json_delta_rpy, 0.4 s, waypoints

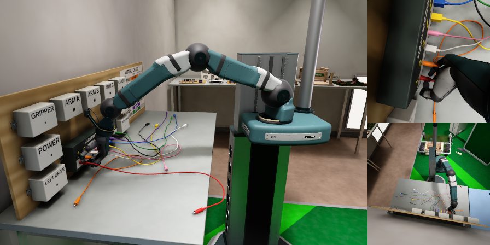R 184 -730 61, 50 -64 -59, -57 26 -78, 9, tips 18 29 108, 18 65 108, 6 43 72. Base. Camera 1017 -355 491, -95 0 -31, 0 100 -1

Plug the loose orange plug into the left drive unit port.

{"arm": {"position": {"x": -3.7, "y": 46.0, "z": 14.2}, "rotation": {"roll": 0.0, "pitch": 0.0, "yaw": 0.5}, "grip": 0.12, "thumb": {"thumb_x": 0.0, "thumb_y": -1.4, "thumb_z": -1.2}, "index": {"index_x": -0.2, "index_y": 1.1, "index_z": -0.1}, "middle": {"middle_x": 0.0, "middle_y": 0.2, "middle_z": 1.4}}}
